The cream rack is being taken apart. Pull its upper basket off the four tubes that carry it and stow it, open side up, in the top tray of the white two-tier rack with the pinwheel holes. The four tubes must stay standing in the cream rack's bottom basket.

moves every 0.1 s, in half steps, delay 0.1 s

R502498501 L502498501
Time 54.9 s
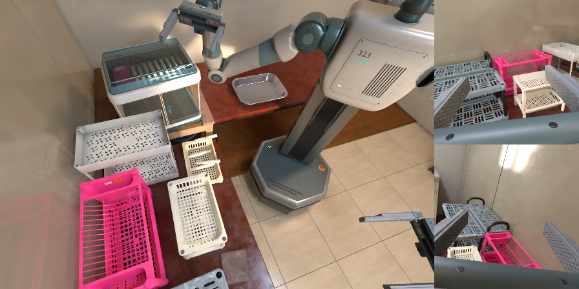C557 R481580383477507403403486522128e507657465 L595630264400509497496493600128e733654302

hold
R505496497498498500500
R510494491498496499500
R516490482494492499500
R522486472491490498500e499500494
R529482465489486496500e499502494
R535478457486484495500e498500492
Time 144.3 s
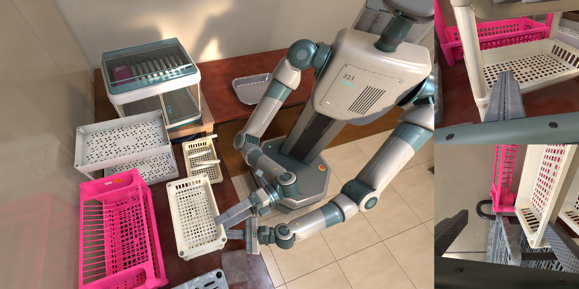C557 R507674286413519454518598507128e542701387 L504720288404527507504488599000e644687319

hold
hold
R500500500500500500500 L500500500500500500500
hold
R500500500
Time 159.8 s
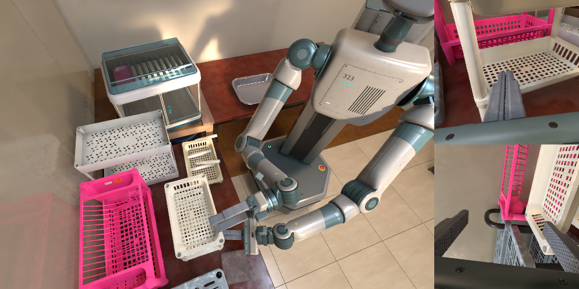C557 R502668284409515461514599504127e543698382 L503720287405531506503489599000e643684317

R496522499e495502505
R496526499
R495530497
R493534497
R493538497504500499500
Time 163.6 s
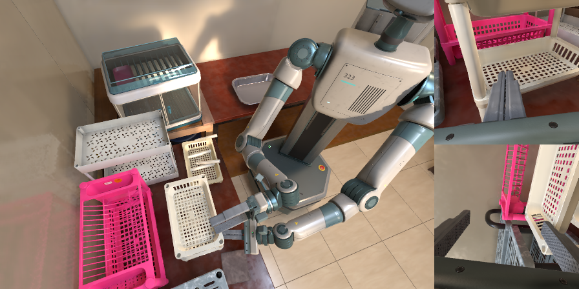C557 R502669284409513461513599503122e542698382 L503720287405531506503489599000e642684318

R489550507
R491550504
R491552498
R492552494
R494554491
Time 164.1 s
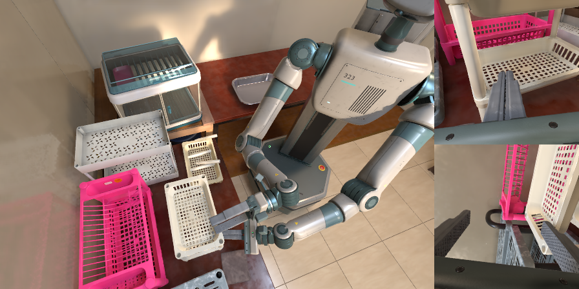C557 R502669284409512461513599502121e543698383 L503720287405530506503489599000e642684318

R492552494
R489552498
R488552503
R487552507
R488552503
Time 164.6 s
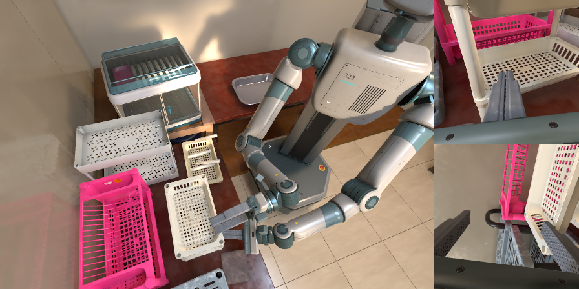C557 R503669284409512461512599502121e543698383 L503720288405531506503489599000e643684318

R489552498
R492552494
R492552492
R490552494
R489552498
R488550503
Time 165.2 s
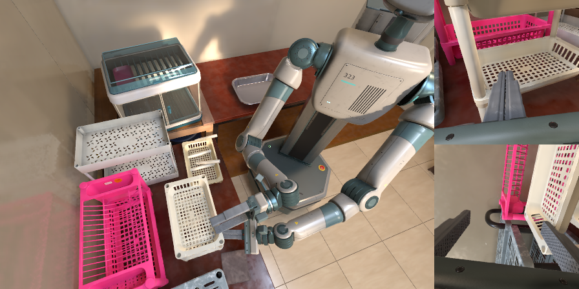C557 R503669284409512461512599502121e543698383 L503720288405531506503489599000e642684318

R487550507
R488550503
R489552498
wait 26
R491552496
R492552492
R490552494
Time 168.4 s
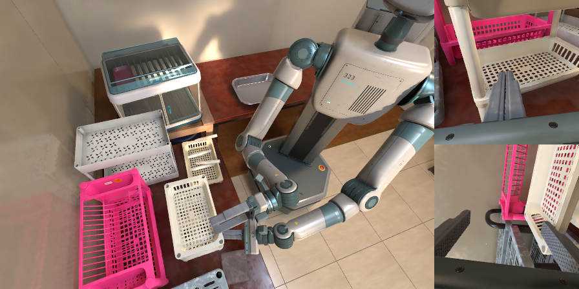C557 R502669284409512461512599502121e543699383 L503720288405531506503489599000e642684318

R489554498
R486554503
R485554506
R486556503
R487556497
R488556493
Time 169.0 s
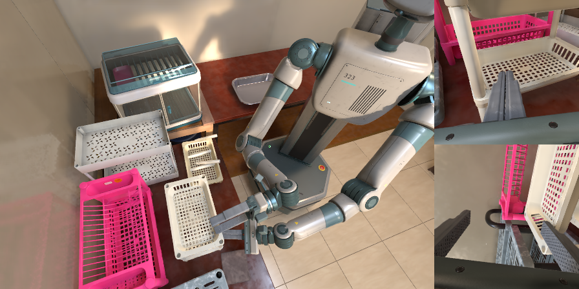C557 R502669284409512461513599502120e543699383 L503720288405530506503489599000e642684318

R488556491
R488556493
R485556497
R484556504
R485556506
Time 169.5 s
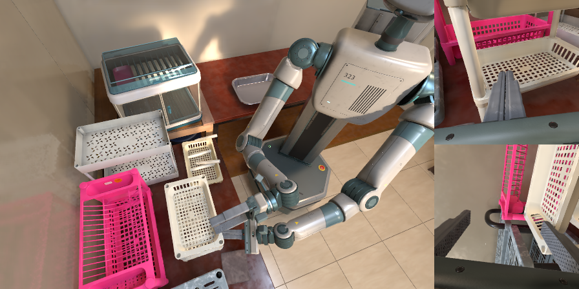C557 R502670284409513461513599502120e543699383 L503720288405531506503489599000e642684318

R484556504
R487556497
R488556493
R489556490
R488556493
R487556499
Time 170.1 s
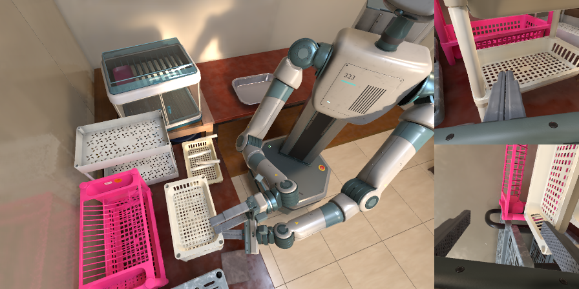C557 R502670284409513461513599502120e543699383 L503720288405530506503489599000e642684318

R484556504
R485556506
R486556503
R487556499
R487556497
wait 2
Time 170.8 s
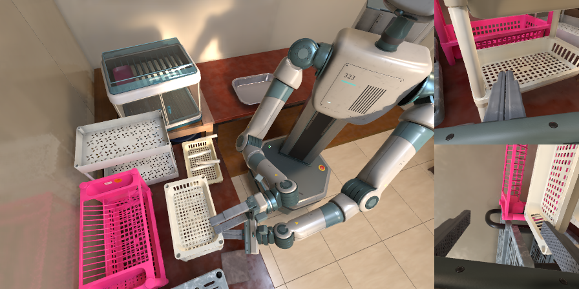C557 R502670284409512461513599502120e543699383 L503720288405530506503489599000e642684318

hold
hold
hold
hold
hold
hold
R487556499
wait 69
R492556494
R494556491
R495558495
R492558502
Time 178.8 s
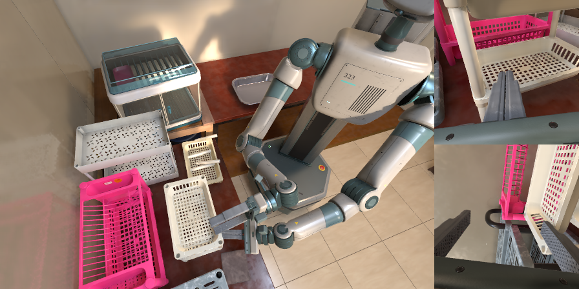C557 R502670283409512461512599502120e543699383 L503720288405530506503489599000e642684318

R492558508
R491560512
R494560508
R496560501e499508515
R499560494
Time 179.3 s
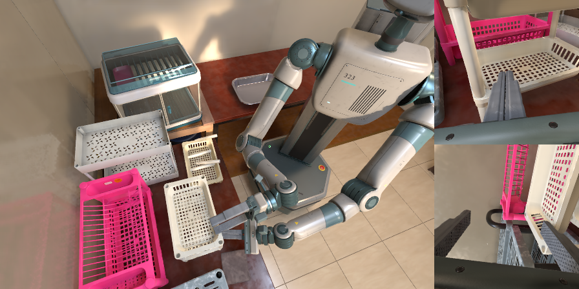C557 R502670284409511461511599501120e543699384 L503720288405530506503489599000e643684318

R500560490
R497560495
R494560501
R492560508
R491560512 L502516500
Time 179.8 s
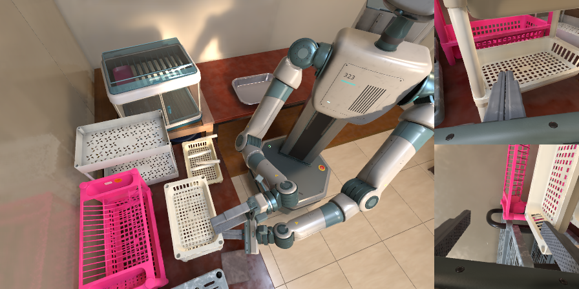C557 R503670284409510461510599502120e542699383 L503720288405530506503489599000e643684318

R492560508
R494560501
R496560493 L503516497
R497560488
R496560493
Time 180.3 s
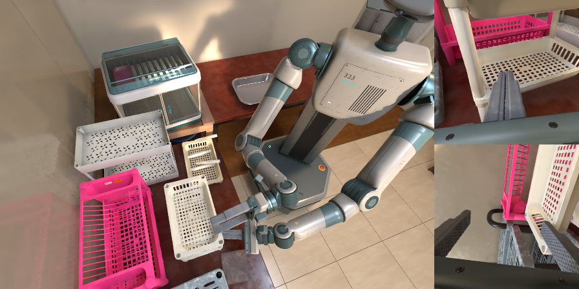C557 R503670284409510461511599501120e542699384 L503720288405530506503489599000e643684318

R494560501
R492560508 L502516500
R491560512
R492560508
R494560499
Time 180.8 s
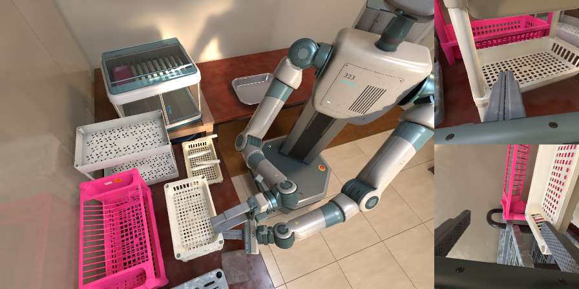C557 R503670284409510461511599501120e542699384 L503720288405530506503489599000e643684318

R496560493 L503516497
R497560488
R496560493
R492560502
R492560508 L502516500
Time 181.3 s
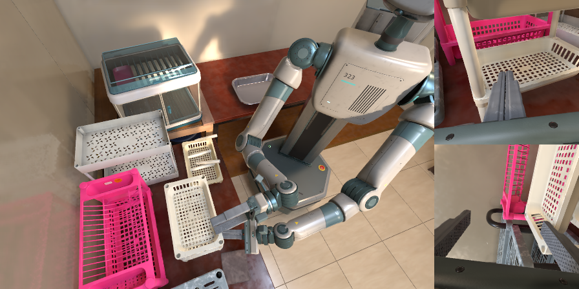C557 R503670284409510461511599502120e543699383 L503720288405531506503489599000e643684318

R491560512
R492560508
R492560502
R494560499 L503516497
hold
hold
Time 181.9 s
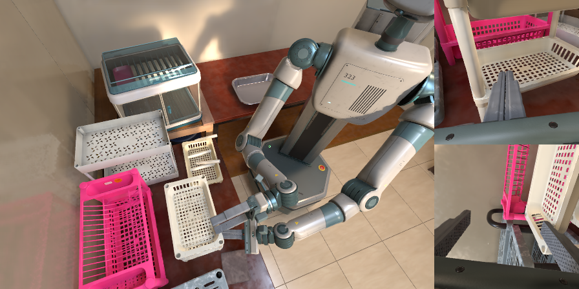C557 R503670284409510460511599501120e543699384 L503720288405530506503489599000e643684318

hold
hold
L501516498
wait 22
R494548499
R494534499
R494522501
R496508501
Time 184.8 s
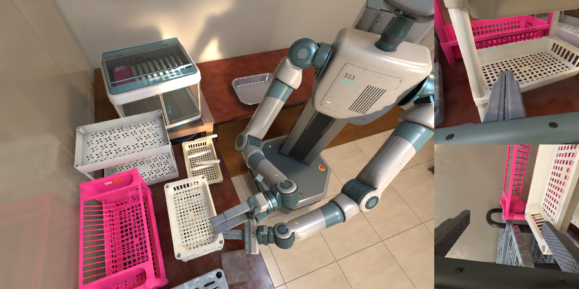C557 R503669284409511460511599502122e543699383 L503720288405531506503489599000e643684318

R499496502
R505488503
R527486510
R547492518501498498500e514506499
R548516520499488496500e505518530
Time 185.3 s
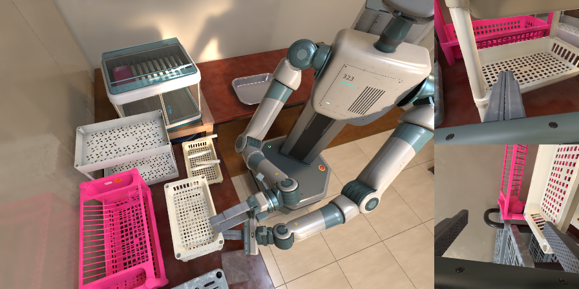C557 R504668284409515461514599504128e543698382 L503720287405531507503488599000e643685317

R529548520497478495500e486528563
R508570517496470493500
R493578512496468493500
R477568497497472495500
R461554482497478497500
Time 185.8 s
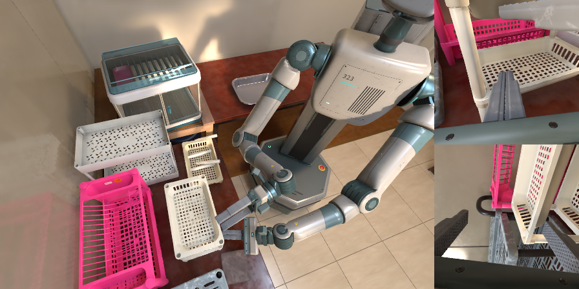C557 R507679287418517446518598505128e539704396 L503720287405531507503488599000e643685317

R450536469
R446522461
R448512463
R457508467
R470504478
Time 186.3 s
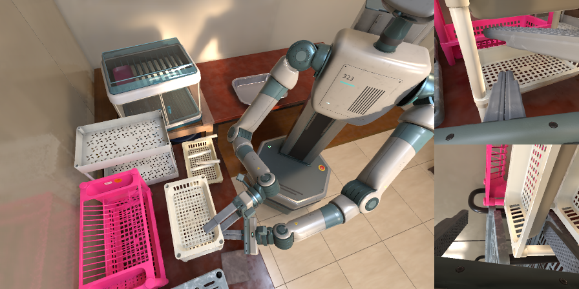C557 R498684281421518441518598505128e534702399 L503720287405531507503488599000e643685317

hold
hold
hold
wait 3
R504498501
R506496501
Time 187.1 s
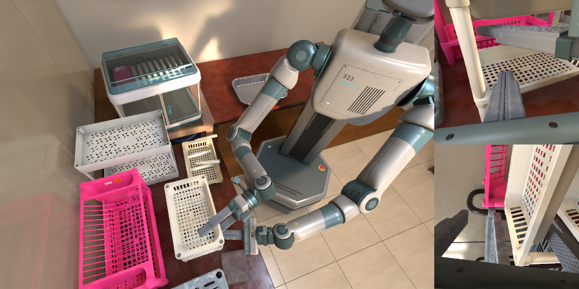C557 R495684279421518441518598505128e533701397 L503720287405531507503488599000e643685317

R506494501
hold
hold
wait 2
R502494501 L508522500
R502490500 L511528502
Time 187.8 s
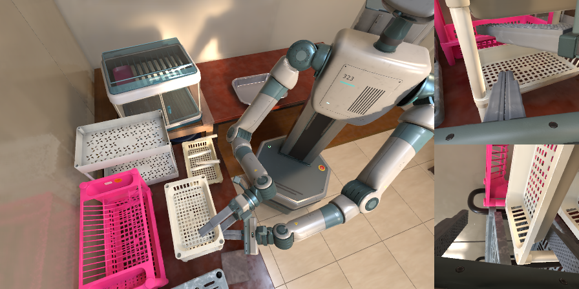C557 R496684279421518441518598505128e533701397 L503720287405531507503488599000e643685317

R498486499 L515534503
R493484497 L519542502
R491486496 L519548502
R487482497500500500500 L521554503
R487478497 L525558502
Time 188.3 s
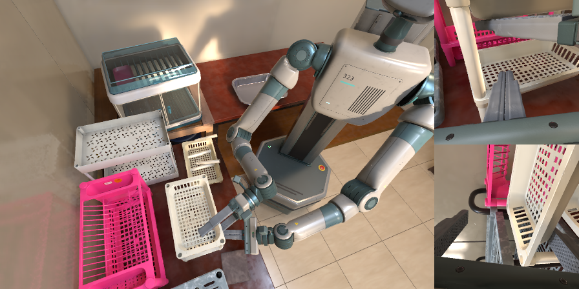C557 R496682279421518441519598506128e533700396 L503720287404529506503489599000e643686318

R485476495 L530562503
R485474495 L531566503
R483470496 L534568504
L534570504
R483468496 L534572504
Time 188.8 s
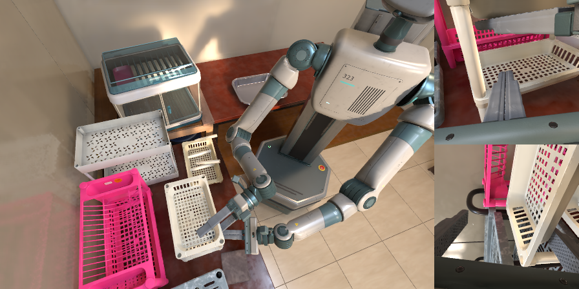C557 R495682279422521441521598507128e532699396 L503720287404526506503490599000e644687320

R483466496
hold
R483464496
hold
hold
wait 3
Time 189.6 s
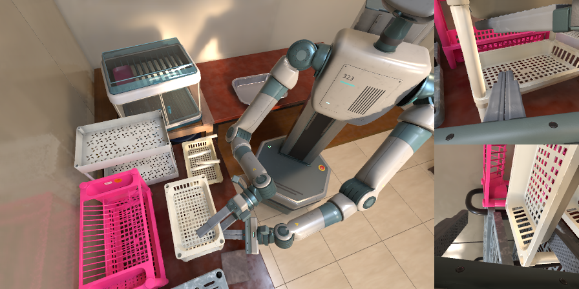C557 R495682279422521441522597507128e532699396 L503720288403525506503490599000e644687320

hold
hold
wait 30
R485464495
hold
hold
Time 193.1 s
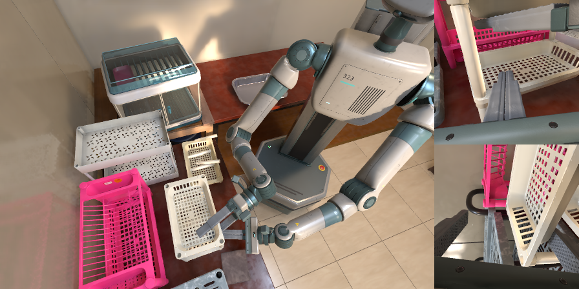C557 R495682279422521441521597507128e532699396 L504720288403526506503490599000e644687320

hold
hold
hold
hold
hold
L530574503
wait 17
R483464496
hold
hold
hold
hold
L530574503
hold
R482464494
hold
hold
hold
R480464494
hold
hold
L531574503
hold
hold
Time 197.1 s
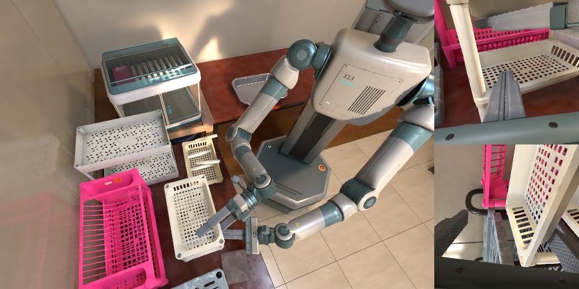C557 R495682279422522441522597507128e532699395 L504720288403525506503490599000e644687320

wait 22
R479462490
R481462488
R479462490
R478462495
R478462501 L530572503
R476462504
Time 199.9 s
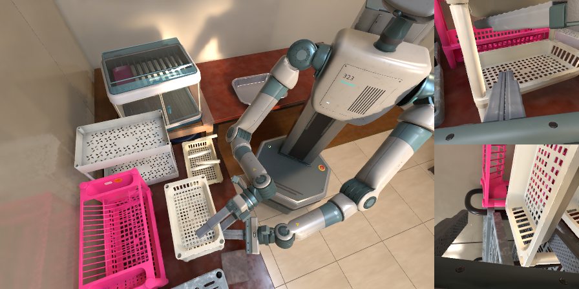C557 R495682278422522441522597508128e532699395 L504720288403525506503490599000e644688320

R478462501
R480462494
R481462490
R482464486 L531572503
R481462490
R480462494 L530572503
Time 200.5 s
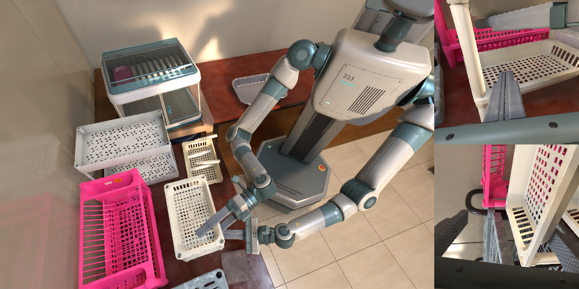C557 R495682279422522441522597507128e532699395 L504720288403526506503490599000e644688320

R478462501
R477462505e477486505
R478462501
R480462494
R481464490
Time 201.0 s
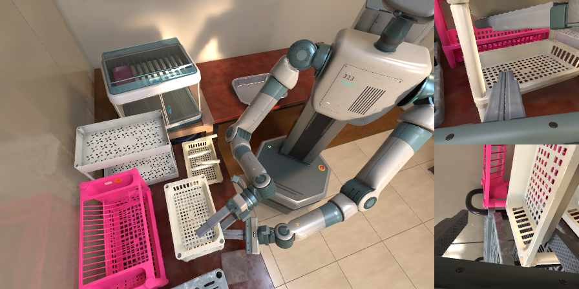C557 R495682279422522441522597506128e532699396 L504720288403525506503490599000e644687320

R482464486
R481464490 L530572503
R480462494 L530572503
R478462501
R476462504
R478462501
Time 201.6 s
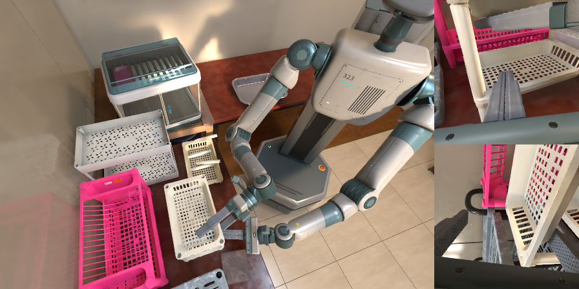C557 R495682278422522441522597507128e532699395 L504720288403526506503490599000e644687320

R480462494
R481464490
R482464486
R481464490 L530572503
R480462494 L530572503
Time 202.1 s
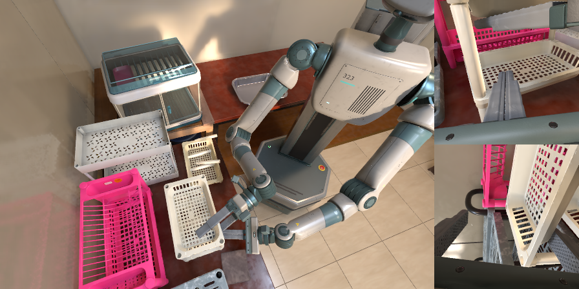C557 R495682278422522441522597507128e532699395 L504720288403526506503490599000e644687320

R478462501
R476462504
R478462501
R481464496
R480464494
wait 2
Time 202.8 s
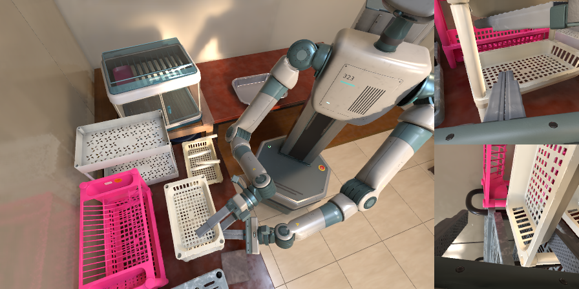C557 R495682279422522441522597507128e532699396 L504720288403525506503490599000e644687320

hold
R481464490
R482464486
R481462490
R478462495
R478462501
R476462504
R476462502
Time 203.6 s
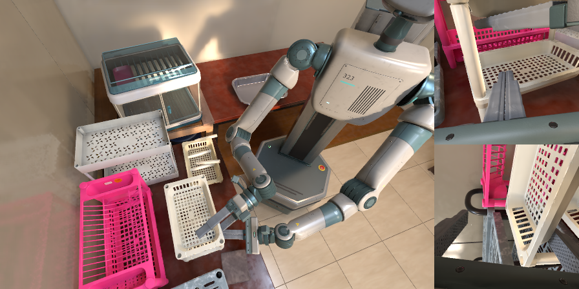C557 R495682278422522441522597508128e532699395 L504720288403526506503490599000e644687320

R478462495
R479462489 L531572503
R480462486
R479462489
R478462495
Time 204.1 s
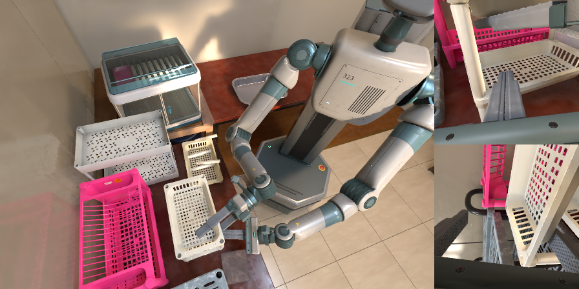C557 R494682278422523441522597508128e532699395 L504720288403525506503490599000e644687320

R476462502 L530572505
R474462504
R475462500
R478462495
R479462489 L531572503
R480462486
